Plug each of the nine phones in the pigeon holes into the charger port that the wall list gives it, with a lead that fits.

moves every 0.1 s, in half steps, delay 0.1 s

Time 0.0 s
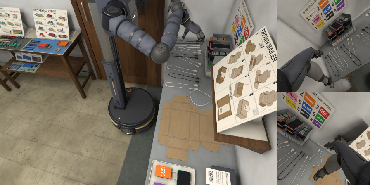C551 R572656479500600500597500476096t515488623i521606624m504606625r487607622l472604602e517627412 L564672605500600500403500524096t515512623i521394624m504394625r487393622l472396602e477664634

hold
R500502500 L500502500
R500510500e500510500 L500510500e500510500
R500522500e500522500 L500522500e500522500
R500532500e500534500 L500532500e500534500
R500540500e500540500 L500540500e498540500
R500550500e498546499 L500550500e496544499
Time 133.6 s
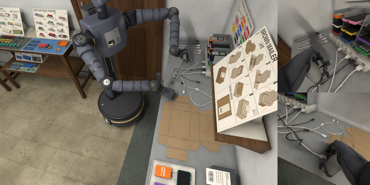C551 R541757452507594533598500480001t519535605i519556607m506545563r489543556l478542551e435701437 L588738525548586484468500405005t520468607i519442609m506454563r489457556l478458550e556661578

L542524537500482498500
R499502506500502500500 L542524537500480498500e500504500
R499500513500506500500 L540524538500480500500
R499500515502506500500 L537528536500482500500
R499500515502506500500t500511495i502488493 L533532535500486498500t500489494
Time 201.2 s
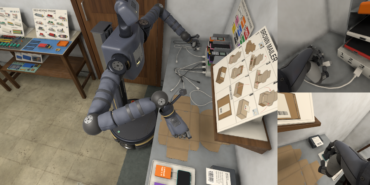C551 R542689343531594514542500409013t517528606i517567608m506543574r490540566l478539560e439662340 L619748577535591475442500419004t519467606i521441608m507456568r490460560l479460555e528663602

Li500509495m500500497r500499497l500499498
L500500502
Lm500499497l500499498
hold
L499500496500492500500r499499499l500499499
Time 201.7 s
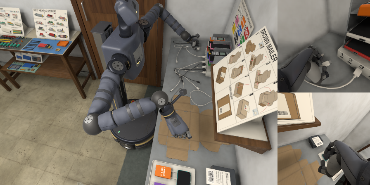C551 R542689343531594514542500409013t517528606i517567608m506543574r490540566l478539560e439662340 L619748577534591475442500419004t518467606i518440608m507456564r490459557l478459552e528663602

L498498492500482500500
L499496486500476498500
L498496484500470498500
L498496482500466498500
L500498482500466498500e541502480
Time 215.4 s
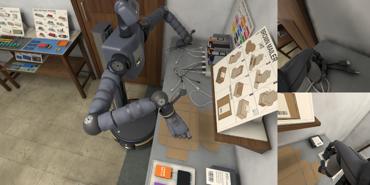C551 R542689343531594514542500409013t517528606i517567608m506543574r490540566l478539560e439662340 L590756604529591530571500430000t519462607i519450608m507455563r490457556l478458551e538666597

Lt498516499i497477499m499502508r500502508l501502505
Lt497520501i495476500m500501508r500501505l501502507
Lt497520502i497485501m500500506l500501504
Lt497515500r500500502
Lt498512500r500500502l500500501
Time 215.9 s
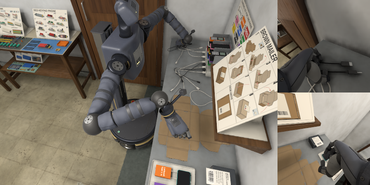C551 R542689343531594514542500409013t517528606i517567608m506543574r490540566l478539560e439662340 L590757604529591530571500430023t517478606i516425607m506457574r490459563l479461559e538666597

Lt498509499r500500502
Lt499507499r500500502
hold
Lt500504498
Lt500503498
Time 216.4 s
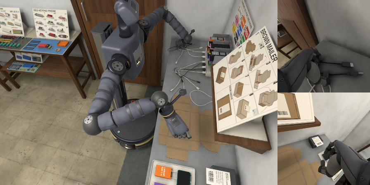C551 R542689343531594514542500409013t517528606i517567608m506543574r490540566l478539560e439662340 L589756604529591529571500430029t517485607i516425608m506457574r490459566l478461559e538665597

Lt500502498
L504500499t500501498
L504480499t500501498
L507458503502504500500t500501498
L516458508505510495500t500498499
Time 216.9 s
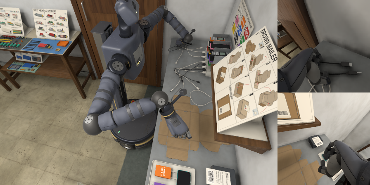C551 R542689343531594514542500409013t517528606i517567608m506543574r490540566l478539560e439663340 L590754604529591529571500429028t517483607i516425608m506457574r490459566l478461559e537665598

L526474514508516492500
L533488517508518490500t500498500
L533494517508518490500
L530496515508518490500
L526496512506514492500
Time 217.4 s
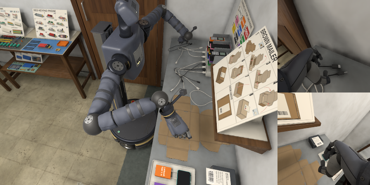C551 R542689343531594514542500409013t517528606i517567608m506543574r490540566l478539560e439662340 L598748608540587530560500420025t517481606i516425608m506457574r490459566l478461559e534664599

L514496509503508495500
L505498503501504498500
hold
hold
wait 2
L503508503500508500500t500496500i500505500
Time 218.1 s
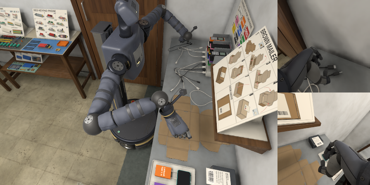C551 R542689343531594514542500409013t517528606i517567608m506543574r490540566l478539560e439662340 L601747609545584529555500416025t517481606i516425608m506457574r490459566l478461559e534664600

L508514506500518500500
L511518510500522500500i501505500
L512520509500522500500i501505500
L512520509500524500500t500499500
L510522508500522502500t500497500i500502500
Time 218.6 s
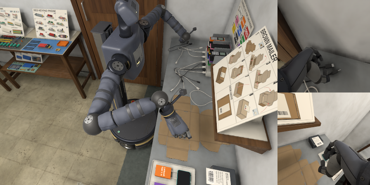C551 R542689343531594514542500409013t517528606i517567608m506543574r490540566l478539560e439662340 L603751611548585523542500409018t517477606i517431608m506457574r490459566l478461559e532664600

L508528506500516500500t501496500
L505532503t500499499i500502499m500500499
L500520500500502500500t500496498i501506498m500500497r500500498l500500498
L500508498t499500500i500501500m500499500r500501500l501500500
Lt500497500i501503499m500500499r500500499l501500499
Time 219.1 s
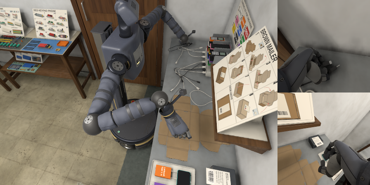C551 R542689343531594514542500409013t517528606i517567608m506543574r490540566l478539560e439662340 L605757612551585517531500405012t518473605i518435607m506457573r490459565l478461559e533665600

L500506502498500500500t499500501i499497501m500500502r500500501l500500501
Lt499501502i499497501r500500501l500500501
L500506502500500500500
Lt499501502i500499502
Lt499496501i500504501
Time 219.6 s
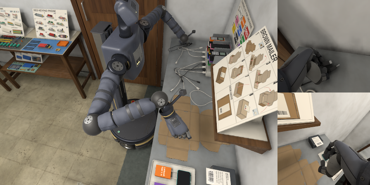C551 R542689342531594514542500409013t517528606i517567608m506543574r490540566l478539560e439662340 L605757612550585516531500405011t518472606i518435607m506457574r490460566l479461560e533665600

hold
L500508502498500500500t499495500i500505500
Li500505500
hold
Lt499501500i500501500
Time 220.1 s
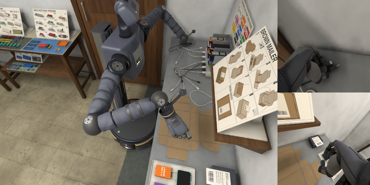C551 R542689342531594514542500409013t517528606i517567608m506543574r490540566l478539560e439662340 L605757612551585516531499405005t518468607i518440608m506457574r490460566l479461560e533665600

Lt500493496i501508496m500500498r500500498l500500498
Lt501485492i503514492m500500497r500500497
L500494500t502480489i504518489m500500497l501500497
L500472500m500500497r500500497l501499497
L500456500t501482491i503517491m500500497r500500497
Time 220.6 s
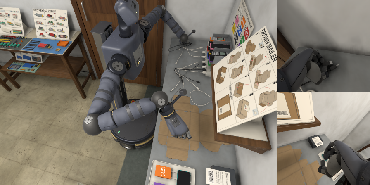C551 R542689343531594514542500409013t517528606i517567608m506543574r490540566l478539560e439662340 L605756612550585516530499405004t519467606i518441607m506457571r490460564l479461557e532665600

L500454500502500500500t500487493i502513493m500500497r500500497l501499498
L498468499t500491495i502509495m500500497r500500497l500500498
L500486500t500491495m500500497l500500498
L502498500m500500497r500499497l500500498
Lm500500497l500499498
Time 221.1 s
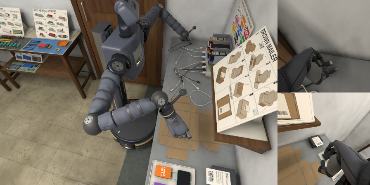C551 R542689343531594514542500409013t517528606i517567608m506543574r490540566l478539560e439662340 L605748612550585516531500405004t518467607i519441608m506456566r490460559l479460554e528663603

hold
L502486489500502500500m500499498r499499498l500499499
L508466471498508500500
L514460447499516502500
L518470422499524502500m500499499r500498499l500499499
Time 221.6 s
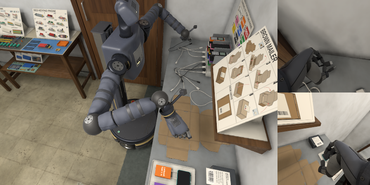C551 R542689343531594514542500409013t517528606i517567608m506543574r490540566l478539560e439662340 L606743608551585514527499404005t518467607i519441608m506456563r490458556l478459552e527662603

L523482408499528502500
L525492404499530504500
L525498404499530504500
L525502404497530505500e539502483
L523510406497530505500e546500479
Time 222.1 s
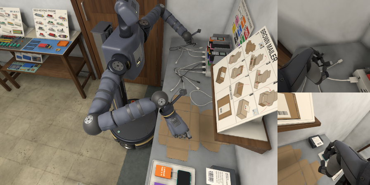C551 R542689343531594514542500409013t517528606i517567608m506543574r490540566l478539560e439662340 L612740582549587499500499400005t518467607i519441608m506455562r490457556l478458551e531663601

L524522410499528504500
L531534429500522502500
L541544455500512502500
L546544477498504500500
L544536487t501489495i502511494
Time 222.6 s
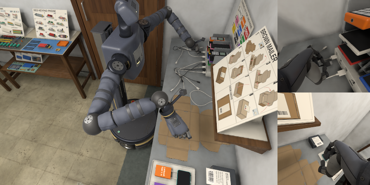C551 R542689343531594514542500409013t517528606i517567608m506543574r490540566l478539560e439662340 L621748563545588490482498402005t518467607i519441608m506455562r490457556l478458551e545665593

L531520493t501487493i502513492
L514506497t501485492i502515491
Lt501486493i502513492
Lt501491495i502509495
hold
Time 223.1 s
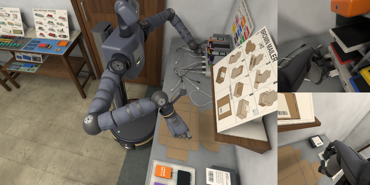C551 R542689343531594514542500409013t517528606i517567608m506543574r490540566l478539560e439662340 L626752562546588489482498402004t518467606i523441608m506455562r490457556l478458551e551667588

hold
Lt501491496
hold
hold
hold
hold
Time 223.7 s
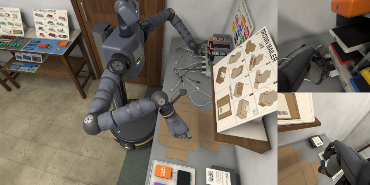C551 R542689343531594514542500409013t517528606i517567608m506543574r490540566l478539560e439662340 L626752562546588489482498402005t519467606i519441608m506455562r490457556l478458551e550667588

L504502499502502500500
L507502496506502499500
L507502496
L508500498
L508500498
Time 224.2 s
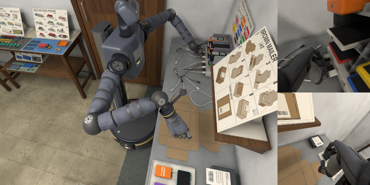C551 R542689343531594514542500409013t517528606i517567608m506543574r490540566l478539560e439662340 L628753562546588491481500402004t519467606i519441608m506455562r490457556l478458551e552668587

L507500496
L509500496t501488494i501512494
L511500495t501486493i501514493
Lt502484492i503515491
Lt502483490i503517489
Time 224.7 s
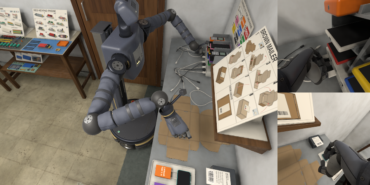C551 R542689343531594514542500409013t517528606i517567608m506543574r490540566l478539560e439662340 L629752561546588492481500402004t517467606i519441608m506455562r490457556l478458551e553668586

Lt503481489i504519488
Lt503480488i504520487
L506502499498500500500
L508502498492500502500
L509502496488500503500
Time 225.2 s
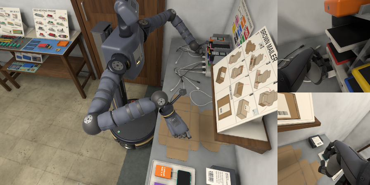C551 R542689343531594514542500409013t517528606i517567608m506543574r490540566l478539560e439662340 L629752561546588491481499402004t517467606i519441608m506455562r490457556l478458551e553668586

L511502495504500499500
L513502493520502497500
L514502490504502499500
L514502490482502502500
L511502493488502501500
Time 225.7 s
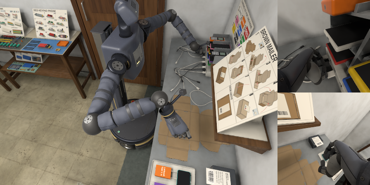C551 R542689343531594514542500409013t517528606i517567608m506543574r490540566l478539560e439662340 L629753561546588491482500402004t516466606i519440609m506455562r490457556l478458551e553668585

L511502493504502499500
Le515498486
L508502492504502499500
L508502492
hold
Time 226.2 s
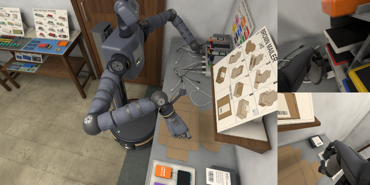C551 R542689343531594514542500409013t517528606i517567608m506543574r490540566l478539560e439662340 L630753561546588492481501402004t515466606i519440609m506455562r490457556l478458551e554668585

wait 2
Lt505482490i503520487
L507502494t503491496i501510495
L505502495t500501500i500501500
L503502495t500502500i500498500
L501502498t500503500i500497500
Lt500504501i500496500
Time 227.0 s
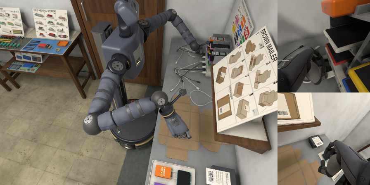C551 R542689343531594514542500409013t517528606i517567608m506543574r490540566l478539560e439662340 L630752561546588491481501402006t515467605i519439609m506455562r490457556l478458551e553667585

hold
L496504499t501504501
L490506500500504500500
L486506501i500499500
L486504503500504500500t500502500
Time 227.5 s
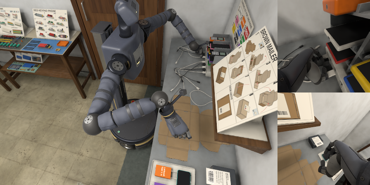C551 R542689343531594514542500409013t517528606i517567608m506543574r490540566l478539560e439662340 L629753561546588490479500402011t516471606i519436609m506455562r490457556l478458551e553667586

hold
Lt500499500
L500500500t500498500
Lt500498500i500501500
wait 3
L499500502
hold
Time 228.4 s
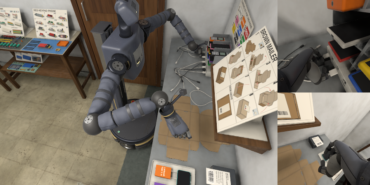C551 R542689343531594514542500409013t517528606i517567608m506543574r490540566l478539560e439662340 L627753561546588490478500403010t516470606i519436609m506455562r490457556l478458551e551667587

Li499499500m500501503r500501502l500501501
Lt501500500m500501506r500504504l501503503
Li499500499r500501505l500501504
L500502500t502496500i500506499m500501509r500502508l501502508
L500504502498500500500
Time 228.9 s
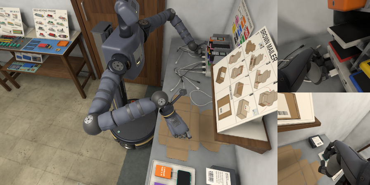C551 R542689343531594514542500409013t517528606i517567608m506543574r490540566l478539560e439662340 L627753562546588490478500403010t516470606i518435608m506456567r490459559l478460553e551667587

L500504502i501505500
Lt501497500i501505500
L501500498t500497500i500505500
L503496497t500497500i500505500
L505496495t500497500i501505500
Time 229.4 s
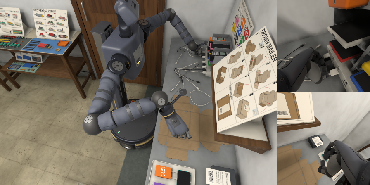C551 R542689343531594514542500409013t517528606i517567608m506543574r490540566l478539560e439662340 L627754562546588489478500403002t518466607i519443608m506457574r490460566l479461560e551667587

L507496494t500501500i501506499
L511498493t500497498i501505497
L515498492t501488493i502512492m500500498r500499498l500499498
L518498490t502480488i504517487m500500497r500500497l501500497
L522496489t503479487i504519486m500500497r500500497l501500497
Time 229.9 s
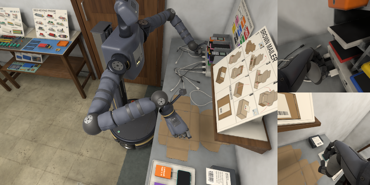C551 R542689343531594514542500409013t517528606i517567608m506543574r490540566l478539560e439662340 L627754562545589490478500402000t517466607i519446608m506457574r490460565l479461559e551668587

R501502498 L525496486m500500497r500500497l501500497
L527496485m500500497r500500497
L522498489m500500497r500500497l500500498
Lm500500497r500500497l500500498
hold
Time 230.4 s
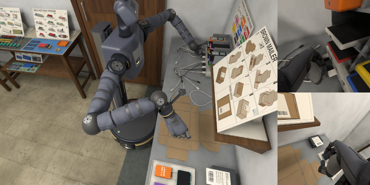C551 R541689343531594514542500409013t517528606i517567608m506543574r490540566l478539560e439662340 L628753561545589490478500402000t517465607i519446608m507457569r490460560l479461555e552668586

Lm500500497r500499498l500499498
hold
Lt503481488i504517488
R508502500 L522498491t501490495i501506495m500500502r500500502l500500502
Lt500503498i499492499m500500505r500501506l500501504
Lt500508501i498488500l500501503
Lt500510502i498487501m500502504l501502503
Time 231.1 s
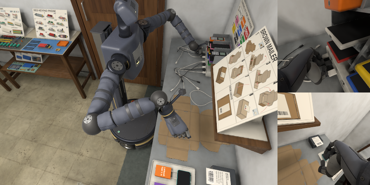C551 R541689343531594514542500409013t517528606i517567608m506543574r490540566l478539560e439662340 L628754561545589490478500402000t517465606i519444606m507457567r490460560l478460554e552668586

Lt500509502i498487503m500501504r500500502l501501503
Lt500506501i498489504m500500502r500500502l500500502
Lt501505501i498492504m499498503
L504508499i499497502r500499501l500499501
L491506504t501503501i500499502m500499502r500499501
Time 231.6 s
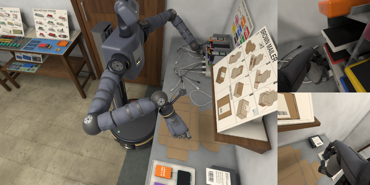C551 R542689343531594514541500409013t517528606i517567608m506543574r490540566l478539560e439662340 L631753560546588489478500403016t517474606i517430608m506457573r490460565l479461558e553668585

L483506508t501502500i500500501
R503500503 L481506508500500502500t500501500
R502500501 L483492508i500501500
L484470504t499499501i500501500
L473446498t499498500i500503499
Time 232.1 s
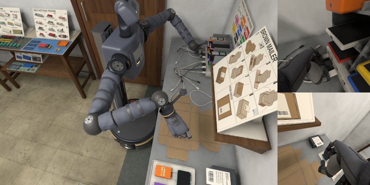C551 R542689343531594514542500409013t517528606i517567608m506543574r490540566l478539560e440663340 L627752562545588489478500403018t518476606i517430609m506456574r490459566l479461559e551667588

R496498499 L455434484t499497500
L437438470
L422458457
L417474446500500498500
L417480437
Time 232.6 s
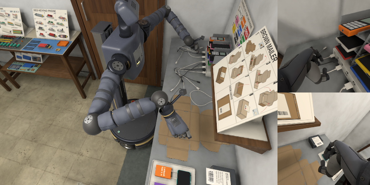C551 R542689343531594514542500409013t517528606i517567608m506543574r490540566l478539560e439662340 L613738556546588489478500403014t517473606i517433608m506456574r490459566l479461559e542664595

L425484427e526500481
L439486416e550502461
L457490405500498500500e571508442
L474496397e582512423
L487500392500500500500e584514410
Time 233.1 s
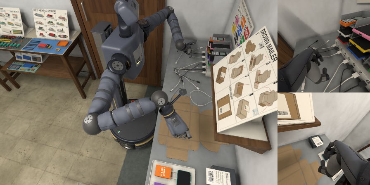C551 R542689343531594514542500409013t517528606i517567608m506543574r490540566l478539560e439662340 L596733536547588489478500402014t517473606i517433608m506456574r490459566l479461559e551664588

L495500392500500498500e580506397
L497500392e576488387
L497500392e569470375
L497500394e557460367
L500498395500498498500e540474375
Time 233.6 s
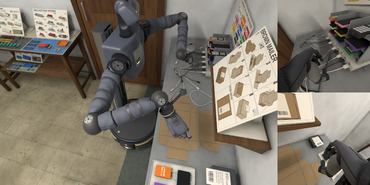C551 R542689343531594514542500409013t517528606i517567608m506543574r490540566l478539560e439662340 L593733507548587490479500402014t517473606i517433608m506456574r490459566l479461559e572663559

R500500500 L504498394e526502393
Re500500500 L510504395
L521506398
L532508402498500499500
L541512406
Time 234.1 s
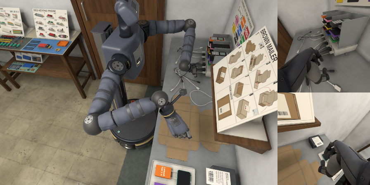C551 R542689343531594514542500409013t517528606i517567608m506543574r490540566l478539560e439662340 L596733479549587490480500402014t517473606i517433608m506456574r490459566l479461559e578662528

L553512411
L558516416
L563518417
L563522419500500498500
L562530422
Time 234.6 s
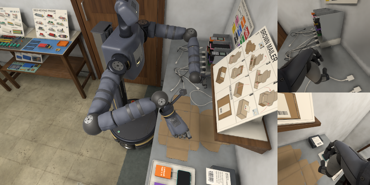C551 R542689343531594514542500409013t517528606i517567608m506543574r490540566l478539560e439662340 L610738455549587490481500402014t517473606i517433608m506456574r490459566l479461559e576667506

L552536434e464546424
L536540454e465558449
L521534477e474548475
L511518495
hold
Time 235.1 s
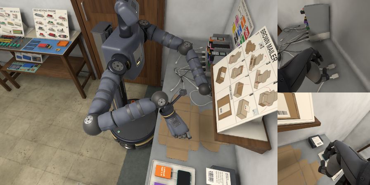C551 R542689343531594514542500409013t517528606i517567608m506543574r490540566l478539560e439662340 L621747439549587490481500402014t517473606i517433608m506456574r490459566l479461559e567679488

L500500502
hold
L511510502496502499500
L525530502487506499500e503528520
L530544503486508501500e497544523
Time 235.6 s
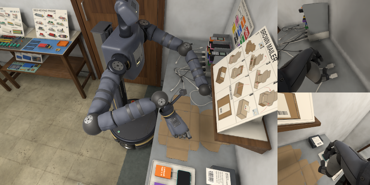C551 R542689343531594514542500409013t517528606i517567608m506543574r490540566l478539560e439662340 L622748439550586489480499402014t517473606i517433608m506456574r490459566l479461559e567680488

L519546504490506500500e493540512
L510532506e494524508
L505514513
L505504521
L506504527l500500501
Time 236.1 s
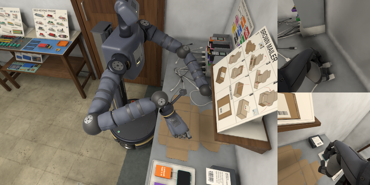C551 R542689343531594514542500409013t517528606i517567608m506543574r490540566l478539560e439662340 L627756440549585480476491403013t517473606i517433608m506456574r490459566l479461559e566687492

L505504519502498500500
L501506506506496499500
L499508494510496498500
L499512494512496497500
L497512497508498498500
